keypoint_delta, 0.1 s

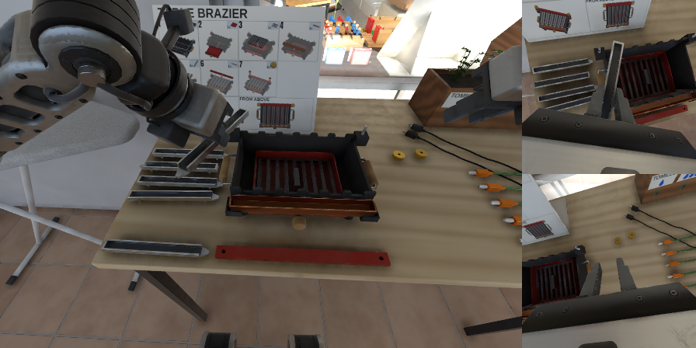R 308 193 289, 3 82 57, 100 0 -4, 28. L -75 231 284, 23 85 47, 89 0 -45, 20. Base. Head 1 49. Camera 403, 0 75 66, 100 0 0

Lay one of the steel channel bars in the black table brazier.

R500500500 L536504507466502517498502494 B500500500 E500500
